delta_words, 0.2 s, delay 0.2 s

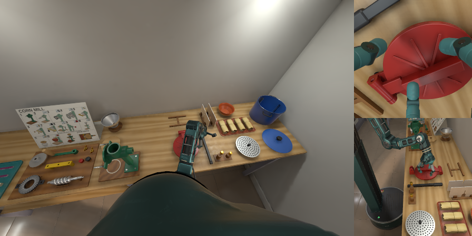R 136 737 385, -1 100 0, -76 -1 -65, 73, tips 0 -44 153, 39 22 153, -39 23 152. Base. Camera 823, 0 79 62, 100 0 0

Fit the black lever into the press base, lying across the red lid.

R right 51 down 14 away 1 cw 26 tipright 1 open 1t500500500i500500500m499500500 B500500500
